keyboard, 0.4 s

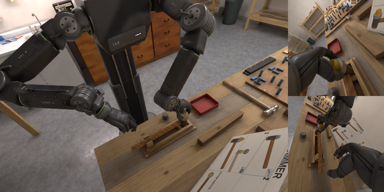R -145 488 330, 0 100 0, 98 0 -19, 44, tips 13 11 104, 20 67 105, 5 68 105, -8 34 56, -18 33 50. L 105 591 441, 0 100 0, -78 0 -62, 40, tips 13 -13 104, 21 -65 105, 6 -67 106, -8 -36 47, -19 -35 42. Base. Camera 688, -10 70 71, 99 15 0

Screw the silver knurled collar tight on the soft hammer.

R> x1 L> e14 x15 thumb 1 -1 0 index 0 1 0 middle 0 1 -1
